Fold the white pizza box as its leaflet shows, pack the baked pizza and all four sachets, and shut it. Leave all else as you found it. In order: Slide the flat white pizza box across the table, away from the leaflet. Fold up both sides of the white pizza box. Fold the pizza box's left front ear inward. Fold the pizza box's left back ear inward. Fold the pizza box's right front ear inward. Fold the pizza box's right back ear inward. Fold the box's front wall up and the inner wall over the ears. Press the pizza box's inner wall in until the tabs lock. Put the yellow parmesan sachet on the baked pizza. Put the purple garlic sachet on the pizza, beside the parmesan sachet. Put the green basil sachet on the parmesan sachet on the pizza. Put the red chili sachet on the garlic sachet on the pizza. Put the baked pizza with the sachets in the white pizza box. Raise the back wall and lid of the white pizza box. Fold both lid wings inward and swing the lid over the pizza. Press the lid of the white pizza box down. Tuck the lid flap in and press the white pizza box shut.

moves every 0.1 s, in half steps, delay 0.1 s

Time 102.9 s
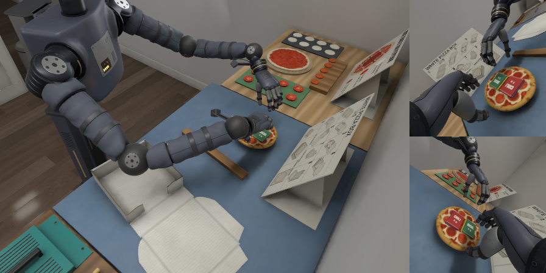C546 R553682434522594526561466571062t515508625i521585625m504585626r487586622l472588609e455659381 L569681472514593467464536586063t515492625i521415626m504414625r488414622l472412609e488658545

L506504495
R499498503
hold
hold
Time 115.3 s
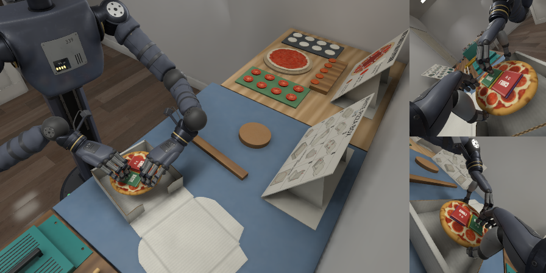C546 R437685390534593488588464468062t515508624i521585625m504585626r487586622l472588609e326680389 L467685386476594475567535566063t514492624i521415626m504414625r488414622l472412609e477663485

R507552501 L487554501
R506544499 L487548500
R505532502t506521499 L487536500t511484500
R505522502t506517500i500504500m500504500r500504500l501501500 L488524499t511488500i500496500m500496500r500496500l501497500
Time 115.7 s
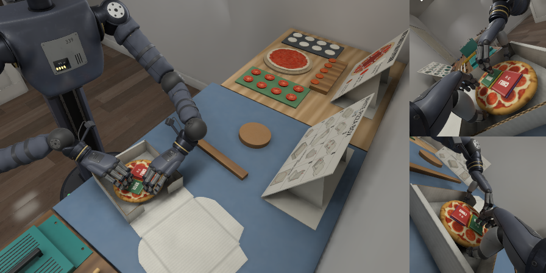C546 R437696390534593487588463470062t515508624i521585625m504585626r487586622l472588609e323682393 L467696386476594475567535566062t514492624i521415626m504414625r488414622l472412609e475667486

R503508501501502497500t506513500i500506500m500507500r500506500l501503499 L494512496t511491501i500494500m500494500r500494500l501495499
R496502500t506512500l500504499 L500502496t511492501
R493500499t506509500l499504499 L506498493t511493501l500498499
R490498498t505507500 L508498494t509494500
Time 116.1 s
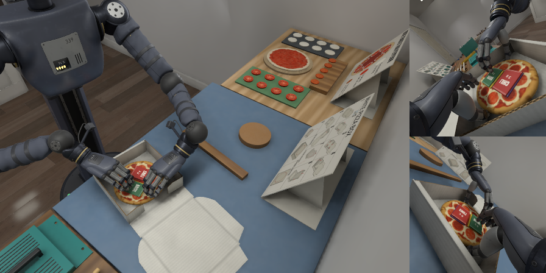C546 R436698390535593488588463469065t517511625i521591625m504592626r487592622l473592608e321682394 L468697386475594475567535566068t518492625i521409626m504409625r487408622l473407608e474667485

Rt503504500 L505498497t506496500
Rt501502500 Lt502498500l499497499
Rt500499500 Lt500500499
Rt499498500 Lt498501499
